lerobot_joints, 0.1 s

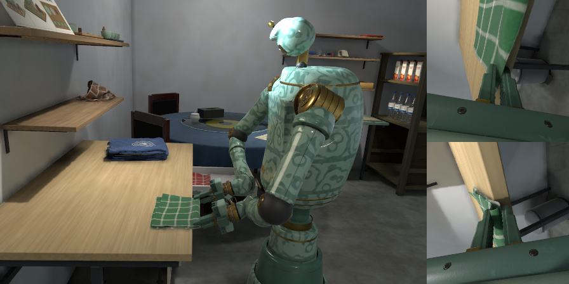R joints 41 27 -110 99 -7 -103 59, 391 -105 806, 93 1 -38, -38 1 -93, 14. L joints 32 27 -99 98 -15 -99 50, 387 102 806, 93 1 -37, -37 -1 -93, 8. Torso joints 390. Base. Camera 379 1150 1397, -3 -97 -26, -100 2 5
{"right_j1.pos": 40.7, "right_j2.pos": 26.8, "right_j3.pos": -109.6, "right_j4.pos": 98.9, "right_j5.pos": -6.9, "right_j6.pos": -103.4, "right_j7.pos": 58.5, "right_grip.pos": 13, "left_j1.pos": 31.9, "left_j2.pos": 27.4, "left_j3.pos": -98.9, "left_j4.pos": 98.3, "left_j5.pos": -14.9, "left_j6.pos": -99.1, "left_j7.pos": 50.2, "left_grip.pos": 7, "t1.pos": 390.0, "forward.pos": 0.0, "left.pos": 0.0, "turn_left.pos": 0.0}

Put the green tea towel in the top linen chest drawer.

{"right_j1.pos": 41.0, "right_j2.pos": 27.2, "right_j3.pos": -109.3, "right_j4.pos": 100.0, "right_j5.pos": -6.3, "right_j6.pos": -103.5, "right_j7.pos": 57.9, "right_grip.pos": 7, "left_j1.pos": 32.1, "left_j2.pos": 27.8, "left_j3.pos": -98.6, "left_j4.pos": 99.4, "left_j5.pos": -14.1, "left_j6.pos": -99.2, "left_j7.pos": 49.4, "left_grip.pos": 7, "t1.pos": 389.9, "forward.pos": -0.1, "left.pos": 0.0, "turn_left.pos": 0.0}
